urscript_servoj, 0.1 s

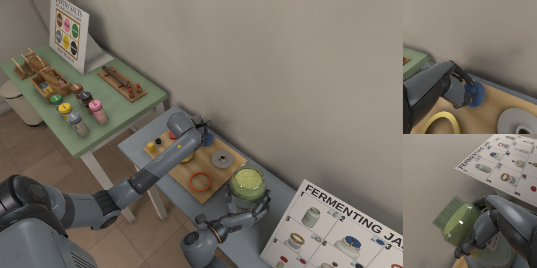R joints 63 24 -111 95 -24 -96 -146, 544 62 908, 80 59 -9, 59 -80 1, 96, tips 17 -13 121, 29 108 123, 6 106 124, -18 106 120. L joints 14 13 3 89 -7 -71 66, 627 374 818, 24 -24 -94, -55 -83 7, 4, tips 15 -33 123, 25 -61 124, 6 -44 66, -13 -41 58. Torso joints 656. Base. Camera 244 -160 1630, 36 52 -77, 78 -62 -6
servoj([1.1018, 0.4265, -1.9456, 1.6568, -0.4243, -1.6767, -2.5436]) # right
rq_move(0) # right
set_thumb([0.017, -0.013, 0.121]) # right
set_index([0.029, 0.108, 0.123]) # right
set_middle([0.006, 0.106, 0.124]) # right
set_ring([-0.018, 0.106, 0.120]) # right
servoj([0.2458, 0.2241, 0.0488, 1.5514, -0.1279, -1.2377, 1.1559]) # left
rq_move(246) # left
set_thumb([0.015, -0.033, 0.123]) # left
set_index([0.025, -0.061, 0.124]) # left
set_middle([0.006, -0.044, 0.066]) # left
set_ring([-0.013, -0.041, 0.058]) # left
set_torso([0.656])
set_base([0.000, 0.000, 0.0000])

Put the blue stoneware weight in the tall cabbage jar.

servoj([1.1026, 0.4239, -1.9429, 1.6541, -0.4207, -1.6714, -2.5442]) # right
rq_move(21) # right
set_thumb([0.018, 0.018, 0.124]) # right
set_index([0.027, 0.083, 0.128]) # right
set_middle([0.006, 0.091, 0.125]) # right
set_ring([-0.017, 0.097, 0.122]) # right
servoj([0.2507, 0.2237, 0.0486, 1.5539, -0.1281, -1.2449, 1.1556]) # left
rq_move(255) # left
set_thumb([0.021, -0.049, 0.117]) # left
set_index([0.024, -0.044, 0.117]) # left
set_middle([0.006, -0.044, 0.064]) # left
set_base([0.000, 0.000, -0.0002])
